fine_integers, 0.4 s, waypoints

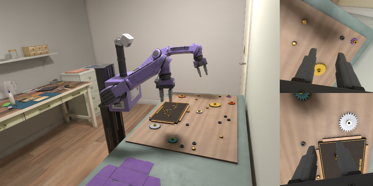R 459 -368 990, 0 1 -100, -100 7 0, 38. L 661 169 1000, 26 0 -97, 95 16 26, 38. Base. Camera 649 -1317 1356, -32 89 -31, 95 31 -11
45920,-36804,99049,-21459,22934,101,3802,66075,16944,100020,19047,22313,2574,3800,0,0,0

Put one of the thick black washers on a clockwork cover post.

51385,-46554,93334,-29372,11136,-42,3802,72663,17182,92938,26384,12151,5847,3800,-2,0,-4
